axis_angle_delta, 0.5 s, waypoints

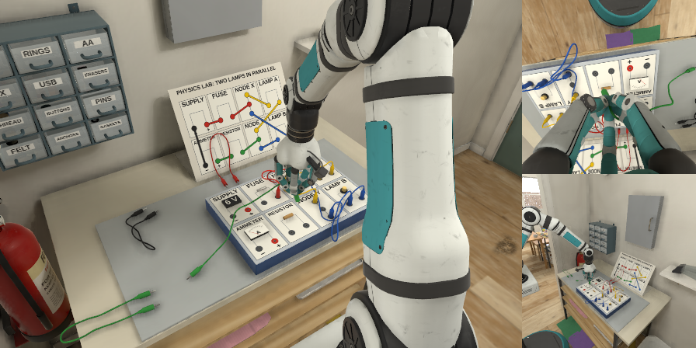R 519 -187 195, 0 1 -100, 88 48 0, 3, tips 0 -9 147, 9 -2 147, 6 8 147, -6 9 147, -11 -2 147. Base. Camera -35 255 811, 66 -41 -63, -52 -85 1

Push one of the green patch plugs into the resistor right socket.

position: -1.4 -3.9 -6.3; rotation: -0.07 -0.02 1.00 8.0; gripper: 0.0; thumb: 0.0 0.3 -0.1; index: -0.4 0.1 -0.2; middle: -0.3 -0.4 -0.2; ring: 0.2 -0.4 -0.2; little: 0.5 0.1 -0.2
base: 0.0 0.0 0.0
